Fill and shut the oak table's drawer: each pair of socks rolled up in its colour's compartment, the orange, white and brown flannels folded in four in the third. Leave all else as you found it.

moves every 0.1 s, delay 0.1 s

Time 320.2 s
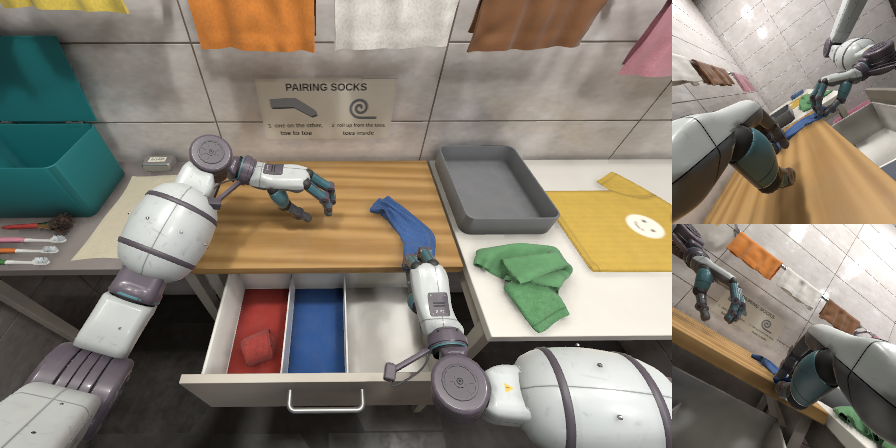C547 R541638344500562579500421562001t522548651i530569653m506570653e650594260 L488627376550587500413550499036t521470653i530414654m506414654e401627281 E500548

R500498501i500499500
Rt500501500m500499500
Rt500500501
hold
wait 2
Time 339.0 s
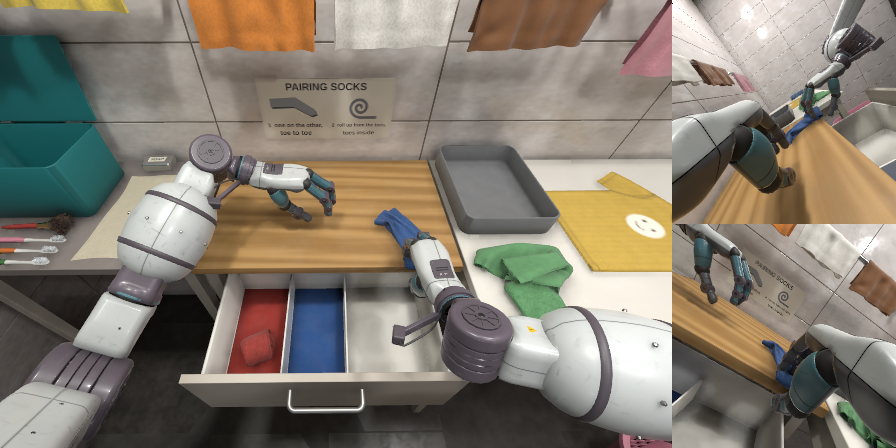C547 R542638345500585553499447585042t521527653i530590655m506589654e652591257 L488627376550586500414550499036t521470653i530414654m506414654e401627281 E500548

R499506495512500500500
R500506494512501500500
R500505494512501500500
R500505493512500500500
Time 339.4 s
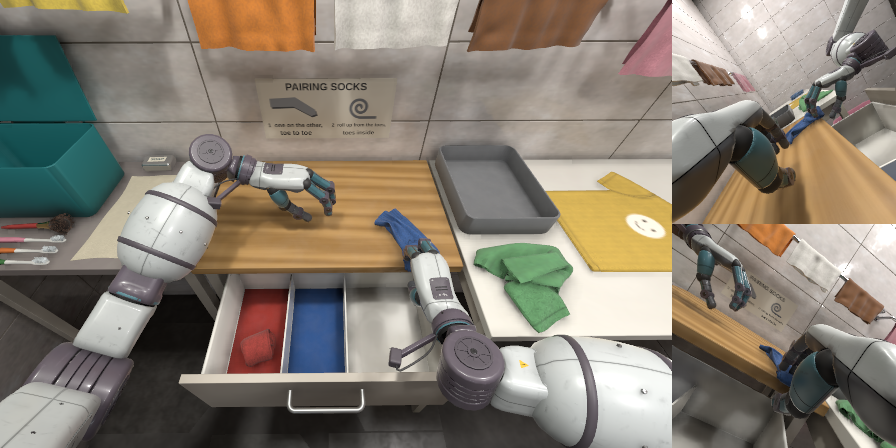C547 R542640343500573568500432573043t521527653i530590655m506590655e651596253 L488627376550586500414550499036t521470653i530414654m506414654e401627281 E500548

R500504493511500500500m500499499
R499502495509500500500
hold
R500500500
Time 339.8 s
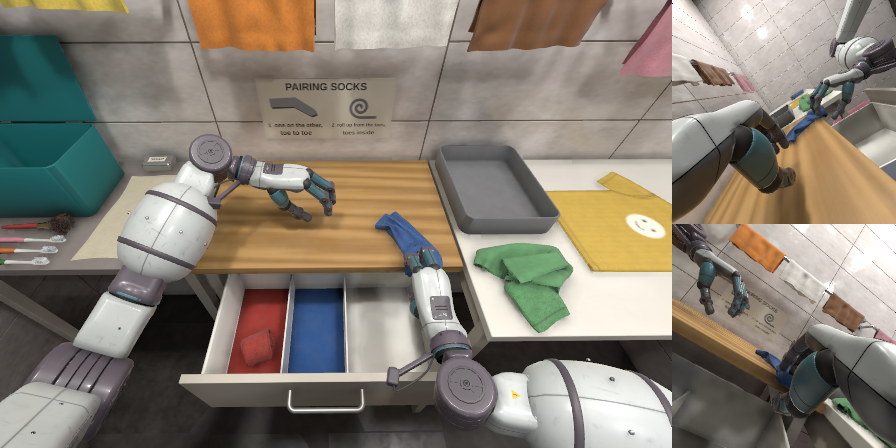C547 R541641341500565576500424565042t521527653i530590655m506589654e650600250 L488627376550587500413550499036t521470653i530414654m506414654e401627281 E500548

hold
hold
R500500501501500501500t500501500
R500499501t501504499i499497499m500499500
R500498502502500500500t500502500i499498500
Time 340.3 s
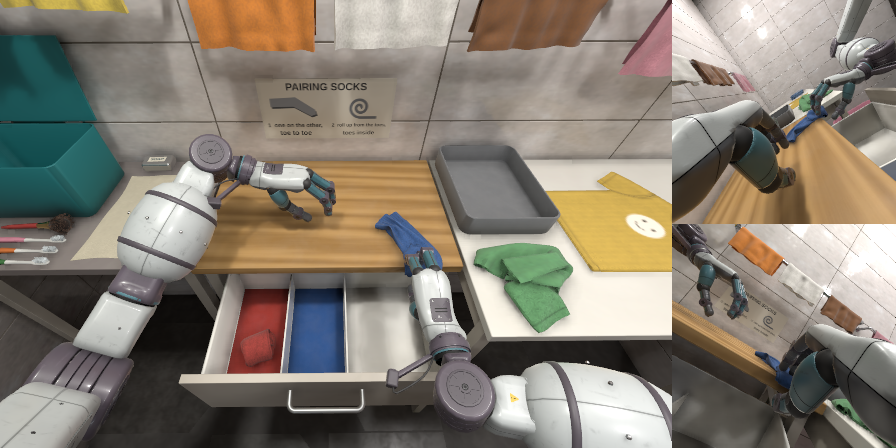C547 R542641341500564577500423564041t521528653i530589655m506589654e650600250 L488627376550587500413550499036t521470653i530414654m506414654e401627281 E500548

R500498502502500500500t500504500i500495500m500496500
R500498502502500500500t500503500m500496500
R500498502t500504500i500495500m500496500
R500498501t500504500i500495500m500496500
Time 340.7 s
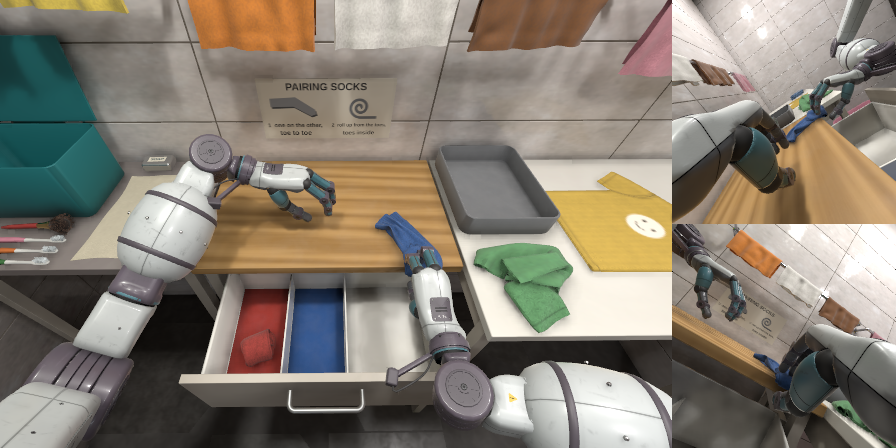C547 R542640342500562579500421562033t521531653i530585655m506585654e650600250 L488627376550587500413550499036t521470653i530414654m506414654e401627281 E500548

R500497501i500495500m500496500
R500497501t500503500i500496500m500496500
R500497501t500503500i500496500m500496500
R500498501t500504500m500496500
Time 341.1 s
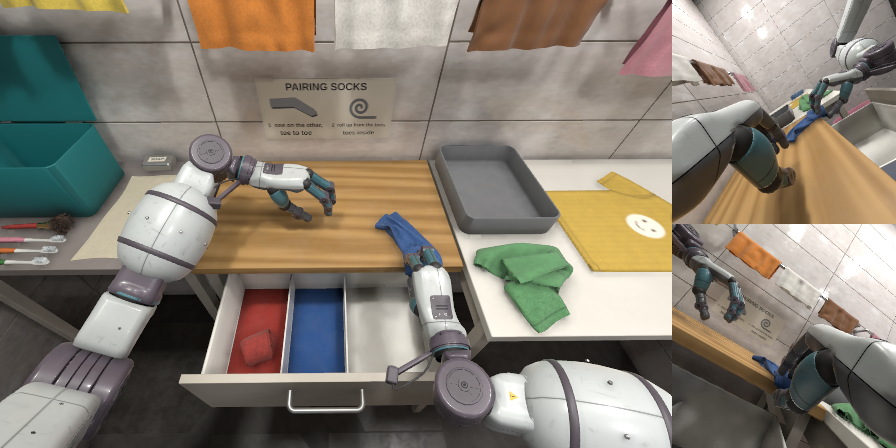C547 R542639343500562579500421562025t522535653i530579655m506581654e650600250 L488627376550587500413550499036t521470653i530414654m506414654e401627281 E500548

R500498501t500504500
Rt500504499i500496499m500499500
R500499500t501509498i500492498m500497499
Rt501513496i500490497m500496498
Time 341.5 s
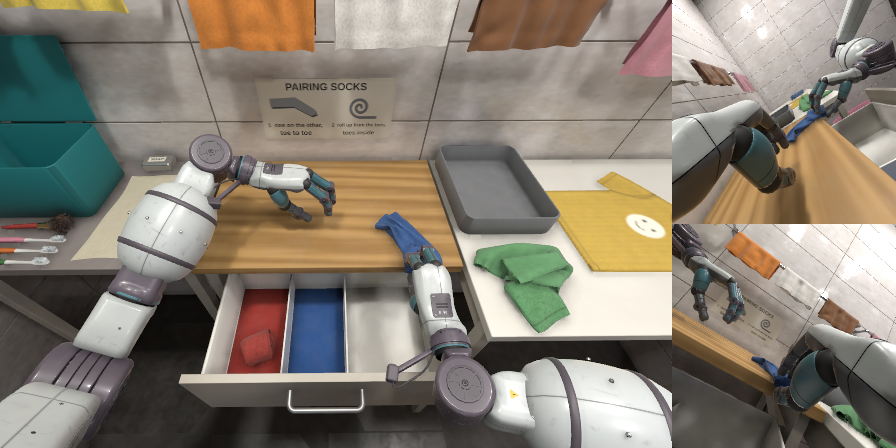C547 R542638343500562579500421562017t522539653i530575654m506578654e650599250 L488627376550587500413550499036t521470653i530414654m506414654e401627281 E500548

hold
Rt500507498m500497499
Rt500504499i500496499m500498500
Rt500503499i500497499
Rt500501500i500498500m500499500
R500499501t500500501i499499500
R500498501t500499500
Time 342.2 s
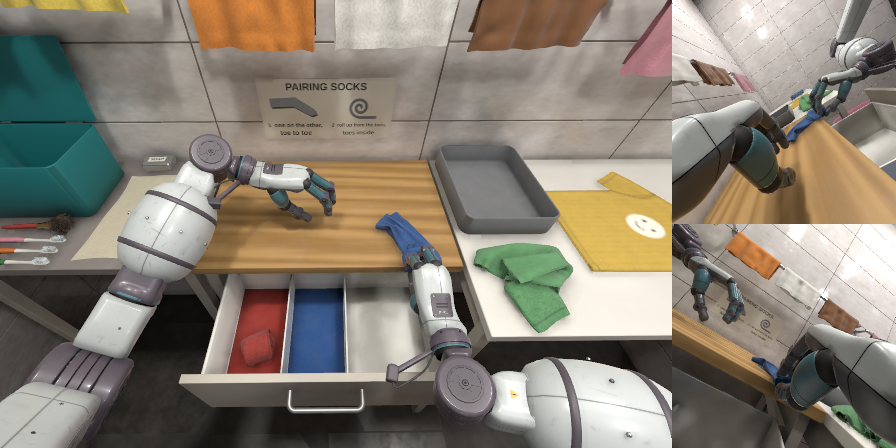C547 R542638343500562579500421562008t522544652i530571654m506575653e650599250 L488627376550587500413550499036t521470653i530414654m506414654e401627281 E500548

R500497502
R500498502i500499500m500499501
Rt500500501
hold
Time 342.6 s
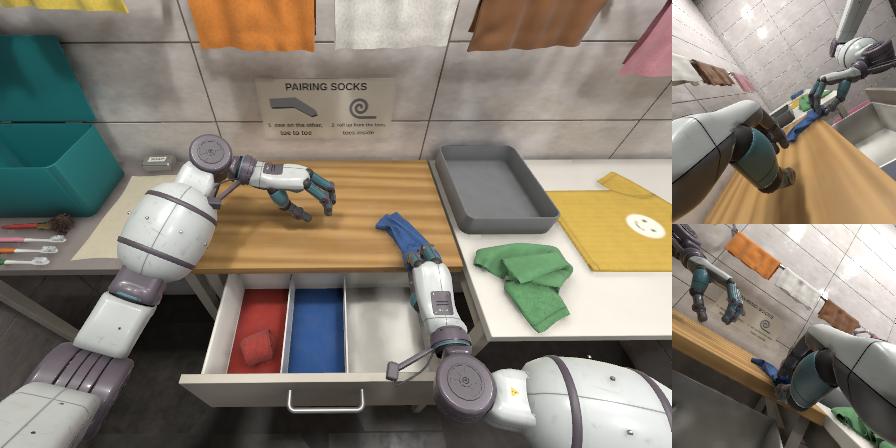C547 R542637344500562579500421562010t521543652i529571654m506574654e650599250 L488627376550587500413550499036t521470653i530414654m506414654e401627281 E500548

hold
Rt500502500
hold
Ri500498500
Rm500499500
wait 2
R500498501497499500500m500498500e502493504
R500497502494499500500
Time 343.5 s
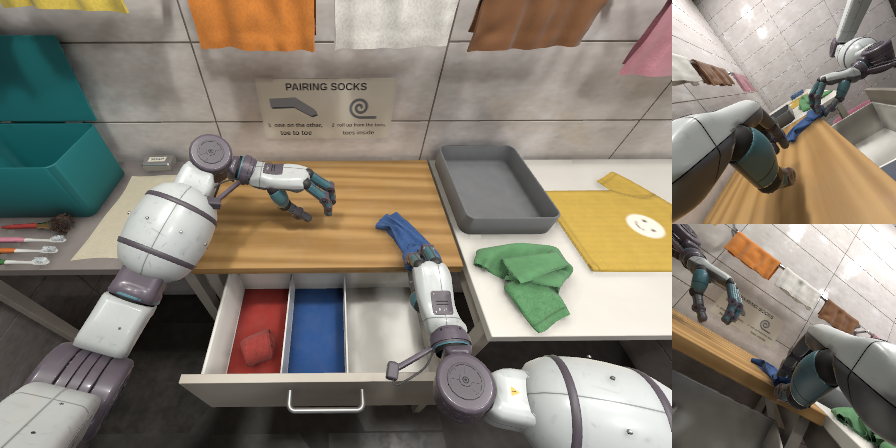C547 R542637344500562578500422562009t521543653i530571654m506574655e650598251 L488627376550587500413550499036t521470653i530414654m506414654e401627281 E500548

R501495502490499500500t500502500
R500495502486498499500m500499499
R500493503485498499500t500503499i500498499
R500493502485498500500
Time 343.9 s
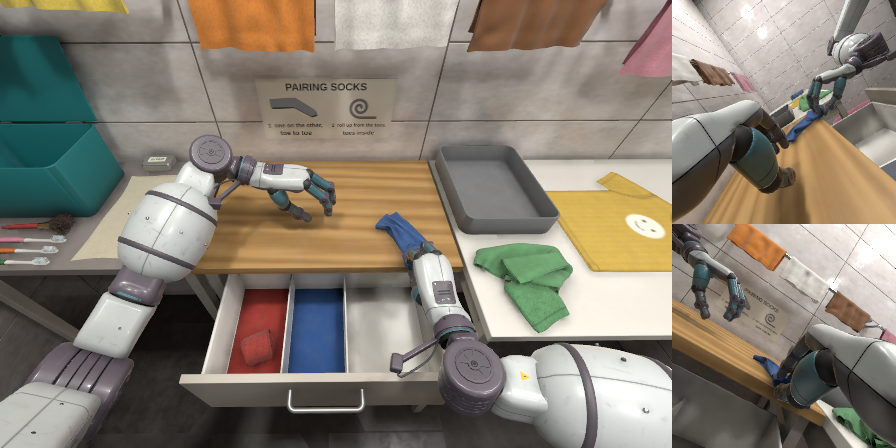C547 R542636344499574568498432574008t521543653i530571654m506572654e653593254 L488627376550587500413550499036t521470653i530414654m506414654e401627281 E500548

R500493502484498500500i500498500m500499500
R500493503484498499500e506481513
R500494503484498499500e505480515
R500494503485498499500
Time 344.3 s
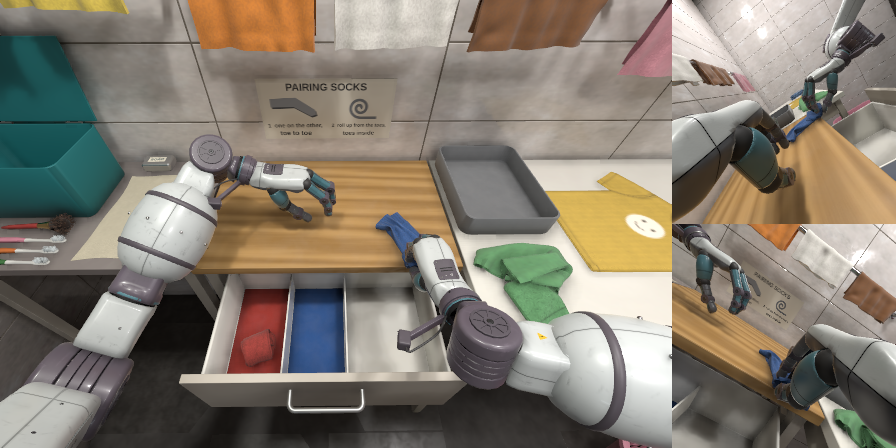C547 R542634345498587550496450587008t521543653i530570655m506572655e654586259 L488627376550587500413550499036t521470653i530414654m506414654e401627281 E500548

R500494504485497499500
R500495505485497499500
R501495506485497499500
R500495505484497498500
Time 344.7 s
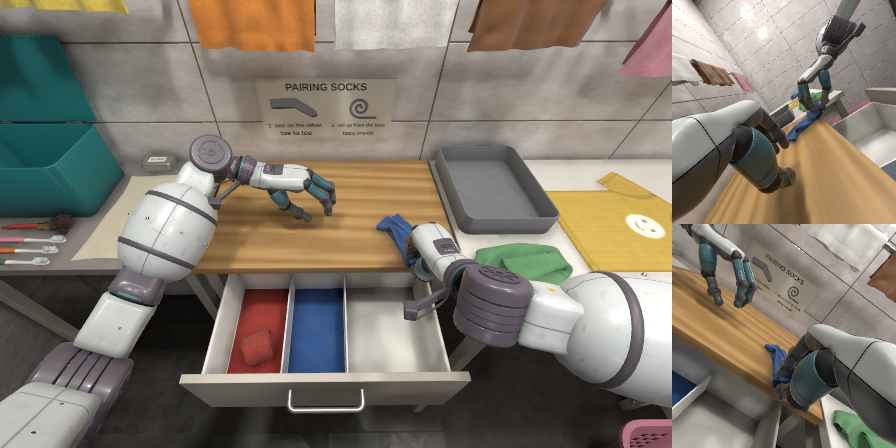C547 R542632346498595530492470595007t521543653i530570655m506572654e655580264 L488627376550587500413550499036t521470653i530414654m506414654e401627281 E500548

R500495506484497498500
R500495506485497498500
R500496506485497498500e495487519
R500496506485497498500
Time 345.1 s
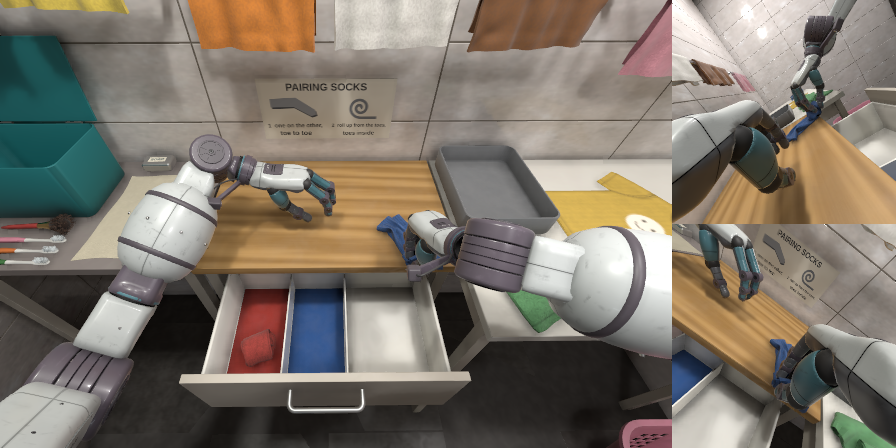C547 R542630347500600505486495599007t521543653i530570655m506572654e653575271 L488627376550587500413550499036t521470653i530414654m506414654e401627281 E500548

R499496507485497498500
R499497506485497498500
R499497507485496498500
R500498507485496497500
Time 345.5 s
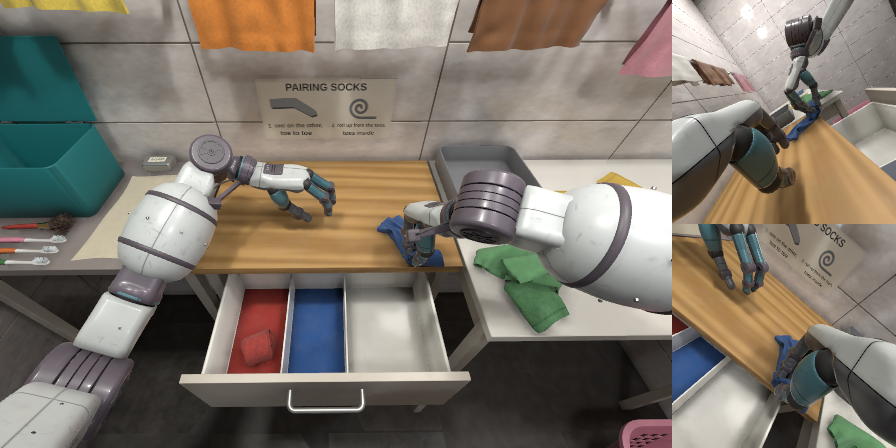C547 R542629349503599487482514597007t521543653i530570655m506572654e649572279 L488627376550587500413550499036t521470653i530414654m506414654e401627281 E500548

R499498508485497497500
R498499508486497496500
R498499509486496496500
R498501509486496496500
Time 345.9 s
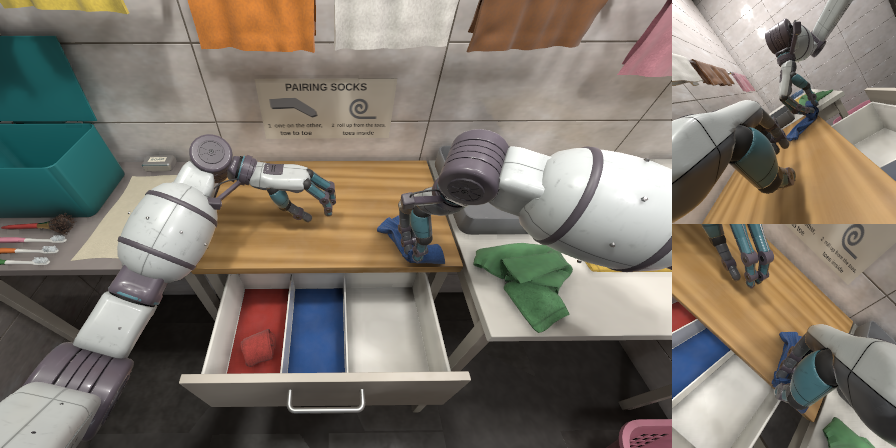C547 R541628351509594466478535591007t521543653i530570655m506572654e642572289 L488627376550587500413550499036t521470653i530414654m506414654e401627281 E500548

R498500509486497496500
R498500508486497496500e480496524
R498500508485496496500
R498501508486496496500
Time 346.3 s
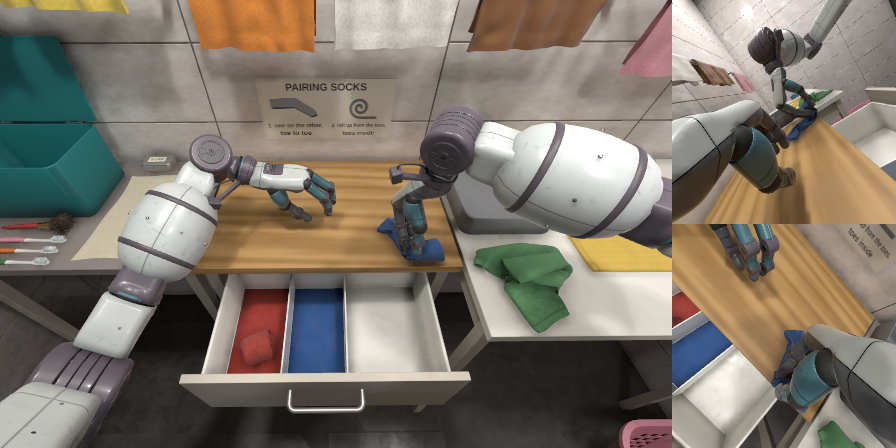C547 R541627353516584448476554581007t521543653i530570655m506572654e634571298 L488627376550587500413550499036t521470653i530414654m506414654e401627281 E500548

R498501507489497497500
R499500505492498497500
hold
hold
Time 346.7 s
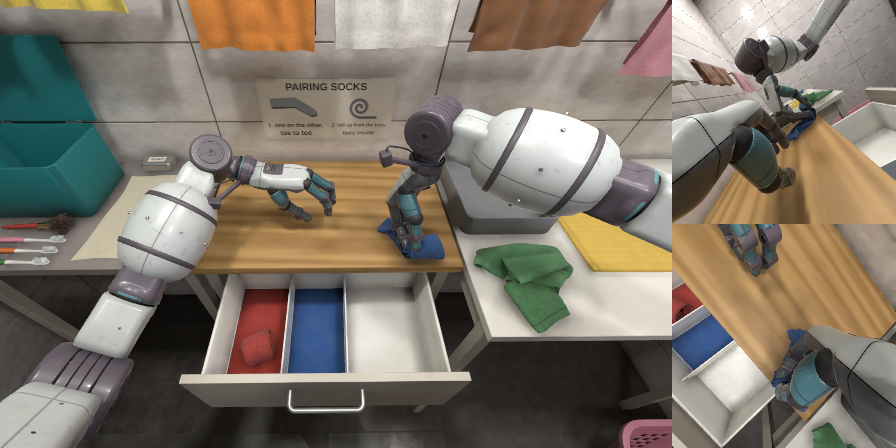C547 R541627355521575437476567571007t521543653i530570655m506572654e628571303 L488627376550587500413550499036t521470653i530414654m506414654e401627281 E500548

hold
R499500500500500500500
hold
R499501501500499500500
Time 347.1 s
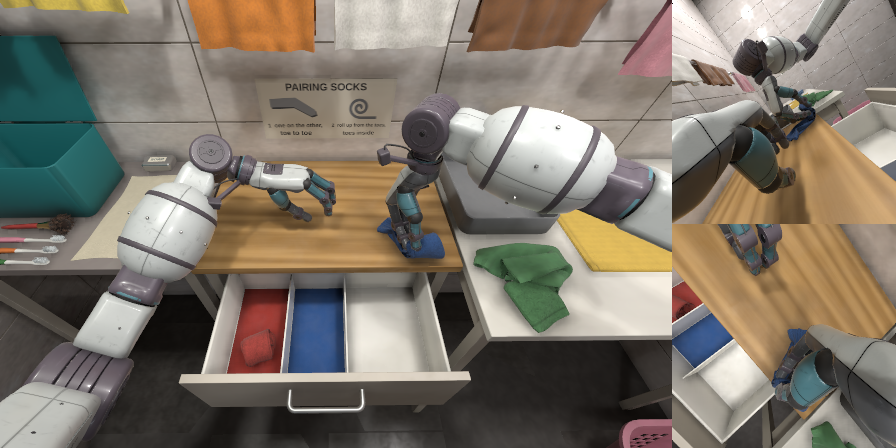C547 R540627355522574437476567571007t521543653i530570655m506572654e628571304 L488627376550587500413550499036t521470653i530414654m506414654e401627281 E500548

R499501502500498500500
R498502503501497500500
R498503505501497501500
R498503505502497501500
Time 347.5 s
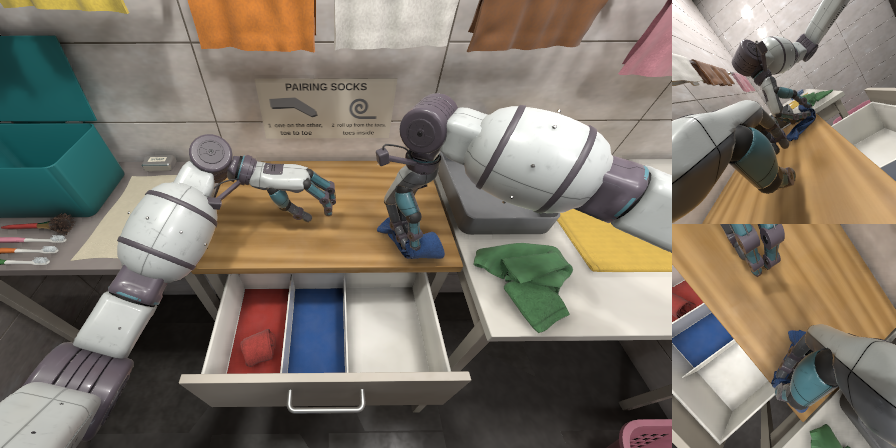C547 R540628356524575438474566570007t521543653i530570655m506572654e627571304 L488627376550587500413550499036t521470653i530414654m506414654e401627281 E500548

R499502505503497501500
R499501504506497502500
R500501503509497504500
R501501502511498505500
